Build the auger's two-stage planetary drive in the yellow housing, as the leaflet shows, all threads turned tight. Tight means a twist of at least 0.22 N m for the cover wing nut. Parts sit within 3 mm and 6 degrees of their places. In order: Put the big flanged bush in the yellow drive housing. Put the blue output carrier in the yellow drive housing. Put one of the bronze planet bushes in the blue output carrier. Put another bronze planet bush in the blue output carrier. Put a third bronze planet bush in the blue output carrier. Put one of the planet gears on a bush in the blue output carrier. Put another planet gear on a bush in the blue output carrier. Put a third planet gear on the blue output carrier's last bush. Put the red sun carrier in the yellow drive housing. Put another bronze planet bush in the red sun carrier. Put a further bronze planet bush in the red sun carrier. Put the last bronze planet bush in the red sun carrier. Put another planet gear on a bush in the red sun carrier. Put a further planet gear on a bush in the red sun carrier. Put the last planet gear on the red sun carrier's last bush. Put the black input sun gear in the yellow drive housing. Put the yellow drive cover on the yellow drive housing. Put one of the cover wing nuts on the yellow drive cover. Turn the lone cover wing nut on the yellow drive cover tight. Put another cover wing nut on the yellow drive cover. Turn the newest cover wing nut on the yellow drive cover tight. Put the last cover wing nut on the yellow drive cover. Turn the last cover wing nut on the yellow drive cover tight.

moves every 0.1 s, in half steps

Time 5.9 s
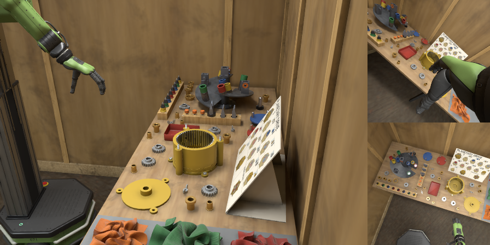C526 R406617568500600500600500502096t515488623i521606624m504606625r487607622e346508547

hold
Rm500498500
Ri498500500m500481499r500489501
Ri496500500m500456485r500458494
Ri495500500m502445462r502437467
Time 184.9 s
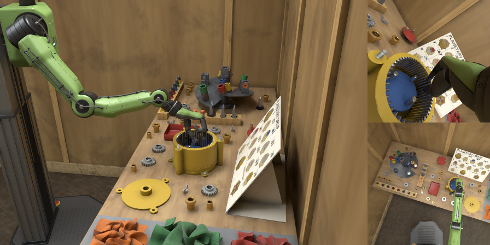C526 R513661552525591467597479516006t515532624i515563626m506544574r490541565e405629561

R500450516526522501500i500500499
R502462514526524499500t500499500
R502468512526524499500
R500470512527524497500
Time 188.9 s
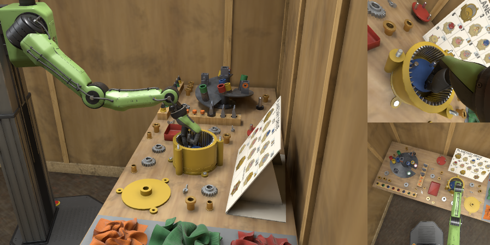C526 R502674555480596479598519497000t515541624i517552626m506544568r490542560e415621565

R500510500t501504498
R500512498
R498512498t501506498i501496498
R497514496t501511497i501492497m500500499r500500499
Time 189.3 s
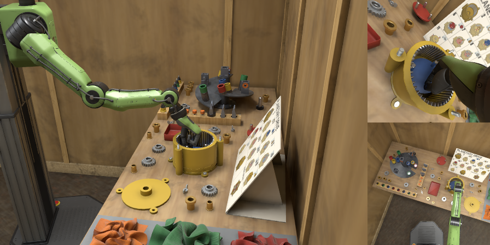C526 R502675555481596479598519498000t515539624i517550625m506544568r490542560e415621565

R495516495t501513496i502491496m500500497r500500498
R491518493500502502500r500501497
R491522493t501514495i501491496m500500497
R491524491m500501498r500501498
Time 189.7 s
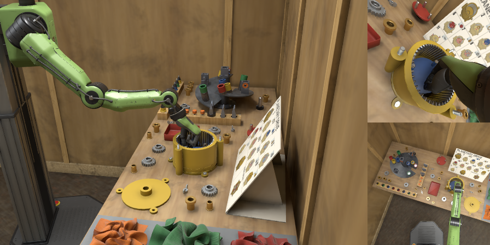C526 R502676555482596480598518497000t515539625i518548624m506544565r490543557e414621565

R491526491m500501498
R491530489
R495522491r500500499
R493526493
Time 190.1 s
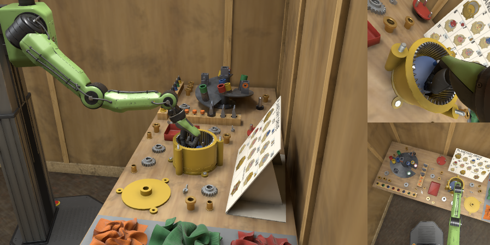C526 R501678554482596479598518497000t515538625i517547624m506545563r490543556e414621565

hold
hold
hold
R500496498500500500500t502514495i501495498r500500501
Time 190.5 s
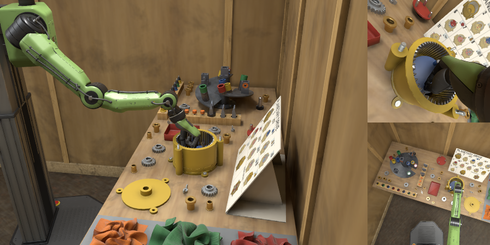C526 R501678554482596479598518497000t514538625i517547624m506545563r490543556e414621565

R506468503500500498500t501506498i499503501m500499504r500499504
R512438504501502496500t501496499i499510501m500499509r500500506
R512420504501504496500t500491500i498512501m500500508r500498508
R514420504503510490500m500500506r500498507
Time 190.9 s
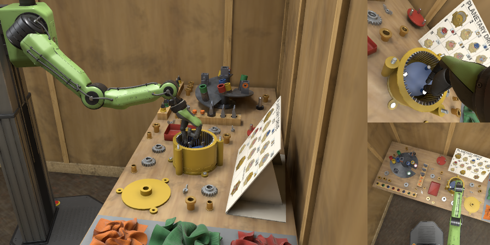C526 R503665555484597480599515495002t515534624i516559625m506544572r490541563e414621564

R518432504506516483500m500500503
R520450503509518477500i500502500
R520464503509516475500
R520468503510514473500
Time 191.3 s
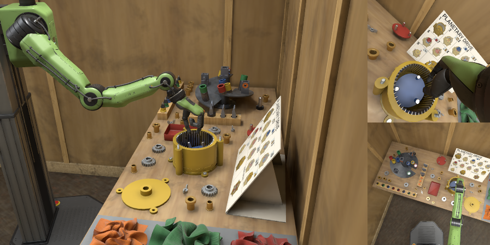C526 R508655556499599488599499483007t515531624i516562626m506544574r490540566e413622563

R520466505510512471500
R518468504510510473500
R516474502507506475500
R514480502505504480500
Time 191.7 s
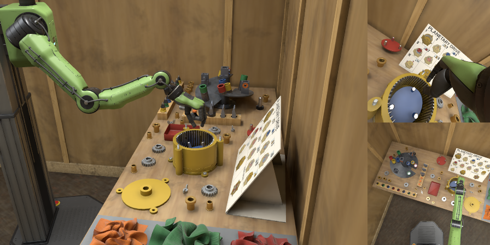C526 R513649557517598494596482477007t515531624i516562626m506544574r490540566e410624561

R508486503504502486500
R504494502
hold
hold
hold
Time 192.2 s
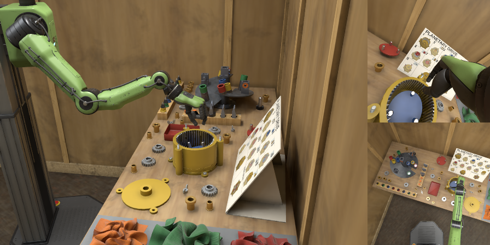C526 R514647557521598495595478476007t515531624i516562626m506544574r490540566e409625561

hold
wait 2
R502520502501498496500t500495500i499505500
R503542504499496492500
R503566506497492490500
